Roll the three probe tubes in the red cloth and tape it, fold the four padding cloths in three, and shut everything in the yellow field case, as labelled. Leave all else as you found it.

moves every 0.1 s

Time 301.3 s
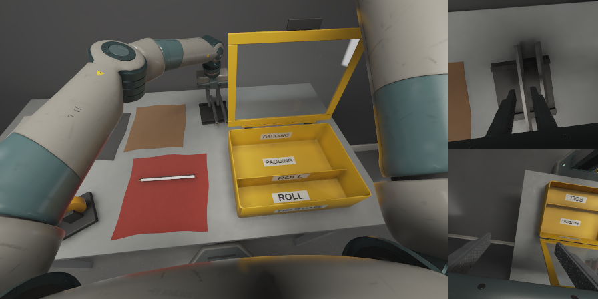C555 R631538350500600500400500491128e556507338 L487640415498599512598500517030e444554336 E494554

L498524501
hold
hold
hold
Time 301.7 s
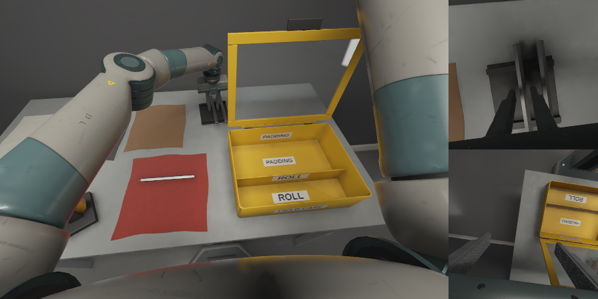C555 R631538350500600500400500491128e555507338 L487648415498599512598500517030e446558336 E494554

hold
L499499498500500500494
hold
L499499498500500500494
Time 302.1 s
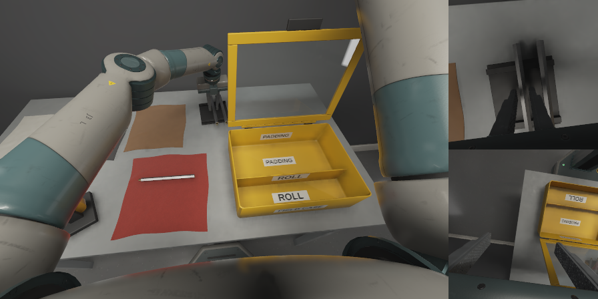C555 R631538350500600500400500491128e556507338 L487648416498599512598500517024e446559336 E494554

hold
L499498498500500500494
hold
L499499498500500500494
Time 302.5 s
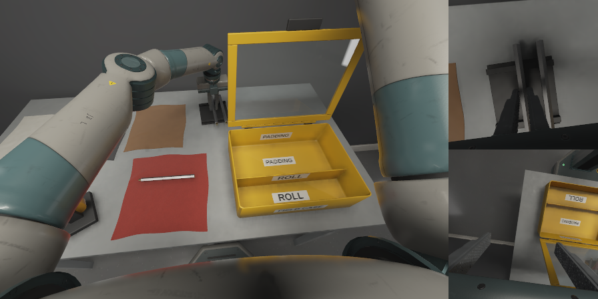C555 R631538350500600500400500491128e556507338 L487648416498599512598500517016e446559336 E494554

hold
L499501498500500500495
hold
L499501498500500500504
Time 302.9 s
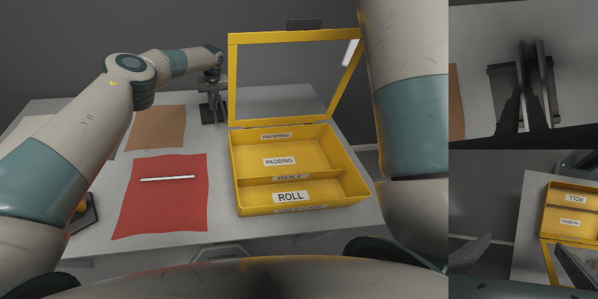C555 R631538350500600500400500491128e556507338 L487647416497599512598500517015e447559336 E494554

hold
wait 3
L499494497
L498486496
L497472493
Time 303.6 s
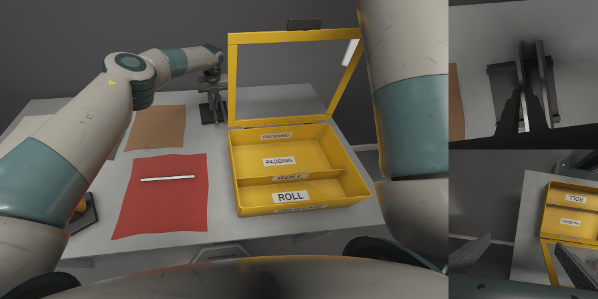C555 R631538350500600500400500491128e556507338 L487647416497599512598500517014e446558336 E494554

L496461489500501499500
L492464483500508499500
L487473476500516500500e463471500
L480484469500522500500
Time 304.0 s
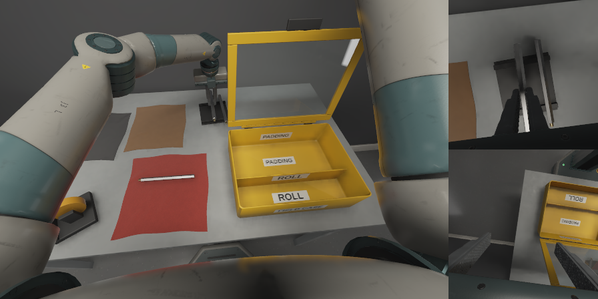C555 R631538350500600500400500491128e555507338 L485637412498599513599500511014e436548336 E494554

L474489462500525500500
L467492456499526500500
L463492450499527499500
L459494446499527500500
